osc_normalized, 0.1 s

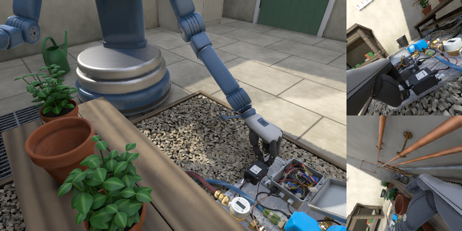R 832 -105 553, 2 100 1, 91 -1 -42, 136, tips 21 -16 175, 30 148 177, 6 149 178, -18 150 173, -40 147 146. L 651 779 91, 28 17 -94, -65 -69 -32, 0, tips 21 -54 175, 23 -79 177, 9 -64 90, -14 -61 79, -31 -60 72. Camera 1295 485 775, -80 -10 -59, -11 99 -2

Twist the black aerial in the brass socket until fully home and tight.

[0.000, 0.000, 0.000, 0.000, 0.000, 0.000, -1.00, 0.000, 0.000, 0.000, 0.000, 0.000, 0.000, 0.000, 0.000, 0.000, 0.000, 0.000, 0.000, 0.000, 0.000, 0.000, -0.004, -0.004, -0.001, 0.036, -0.039, -0.003, 1.00, 0.000, 0.000, 0.000, 0.000, 0.000, 0.000, 0.000, 0.000, 0.000, 0.000, 0.000, 0.000, 0.000, 0.000, 0.000]
